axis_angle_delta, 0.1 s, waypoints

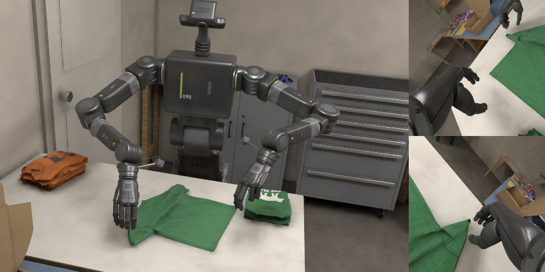R 600 -114 830, 5 1 -100, 97 25 5, 36, tips 15 21 125, 21 73 125, 4 72 125, -13 71 122, -28 74 110. L 508 242 902, 4 -3 -100, -86 50 -5, 60, tips 15 -10 124, 24 -85 125, 7 -85 125, -10 -40 66, -21 -39 59. Base. Camera 1689 217 1590, -92 -10 -37, -13 99 7

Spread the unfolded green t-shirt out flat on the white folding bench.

right position: -4.1 0.5 0.5; rotation: 0.05 -0.43 0.90 1.3; gripper: 9.6; thumb: 0.1 -3.3 -0.1; index: 0.0 3.0 0.0; middle: 0.0 3.4 0.0; ring: 0.0 3.2 0.0; little: 0.0 2.9 -0.7
left position: -1.0 -1.7 -0.2; rotation: 0.08 -0.17 -0.98 0.4; gripper: 8.0; thumb: 0.0 1.0 0.0; index: 0.0 -0.9 0.0; middle: 0.0 -0.9 0.0; ring: 0.0 0.0 0.0; little: 0.0 0.0 0.0
base: -0.1 0.0 0.0
